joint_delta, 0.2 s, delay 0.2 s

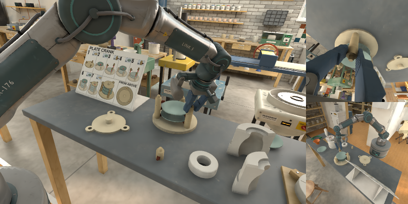R joints 39 44 68 23 68 -88, 614 -363 975, 25 27 -93, -65 76 4, 26. Torso joints 118. Base. Camera -14 -467 1316, 82 34 -46, 41 -91 6

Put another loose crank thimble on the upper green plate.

R500501501500499499510 B500500500
